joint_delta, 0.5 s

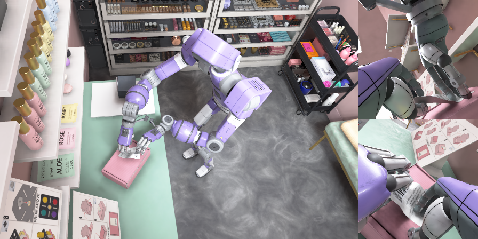R joints 79 20 -47 84 47 -71 3, 604 -23 905, 1 0 -100, 77 64 1, 30, tips 14 24 124, 21 69 125, 4 69 125, -12 70 122. L joints 46 6 -54 93 -76 -75 82, 573 35 927, 82 31 -47, -44 -18 -88, 14, tips 17 -33 123, 21 -59 124, 5 -64 125, -12 -59 122. Torso joints 429. Base. Camera 826 587 2180, -36 -40 -84, -82 56 8

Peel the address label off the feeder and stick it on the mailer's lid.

R495500498493499505496502t501500500i500501500m500503501 L494500497506496496498497t499499500i500500501m500503499r500502500 B500500500
